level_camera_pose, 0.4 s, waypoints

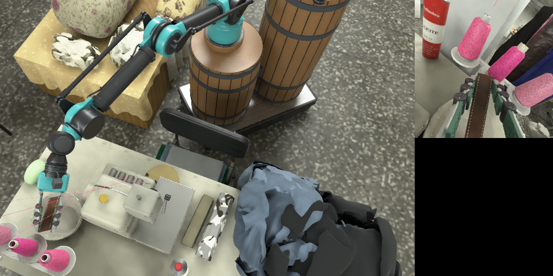R -462 1028 175, -15 40 -90, -94 -33 1, 33. Camera 1223, 3 91 42, 100 -3 0
R384757294485540410406467501033

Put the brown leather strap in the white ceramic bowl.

R384766292485540410406467501000
